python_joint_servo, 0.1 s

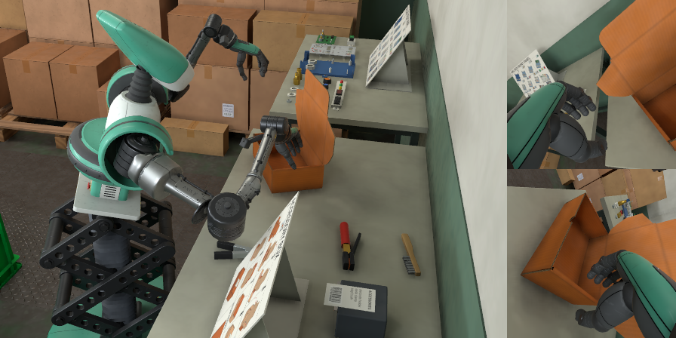R joints 80 44 -55 114 74 -65 -30, 546 -36 128, 45 2 -89, 8 99 6, 51, tips 15 14 125, 21 80 126, 4 80 126, -12 80 122, -27 83 109. L joints 60 61 1 126 64 -106 33, 482 319 275, 18 -1 -98, -98 -3 -18, 47, tips 15 -16 124, 21 -78 125, 4 -78 125, -12 -78 122, -28 -80 109. Torso joints 142. Base. Camera 158 -1586 993, 15 86 -49, 99 -16 2
right.servo_j([1.397, 0.768, -0.966, 1.998, 1.298, -1.127, -0.531])
right.gripper.move(0.051)
right.move_thumb(0.015, 0.014, 0.125)
right.move_index(0.021, 0.080, 0.126)
right.move_middle(0.004, 0.080, 0.126)
right.move_ring(-0.012, 0.080, 0.122)
right.move_little(-0.027, 0.083, 0.109)
left.servo_j([1.051, 1.061, 0.022, 2.204, 1.123, -1.851, 0.578])
left.gripper.move(0.047)
left.move_thumb(0.015, -0.016, 0.124)
left.move_index(0.021, -0.078, 0.125)
left.move_middle(0.004, -0.078, 0.125)
left.move_ring(-0.012, -0.078, 0.122)
left.move_little(-0.028, -0.080, 0.109)
torso.move(0.142)
base.move(0.000, 0.000, 0.000)

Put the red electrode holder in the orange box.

right.servo_j([1.379, 0.859, -0.950, 2.059, 1.117, -1.156, -0.246])
right.gripper.move(0.077)
right.move_thumb(0.015, 0.000, 0.125)
right.move_index(0.021, 0.094, 0.126)
right.move_middle(0.004, 0.094, 0.126)
right.move_ring(-0.012, 0.094, 0.122)
right.move_little(-0.027, 0.093, 0.108)
left.servo_j([1.047, 1.061, 0.024, 2.204, 1.122, -1.849, 0.577])
left.move_index(0.021, -0.078, 0.126)
left.move_little(-0.028, -0.081, 0.109)
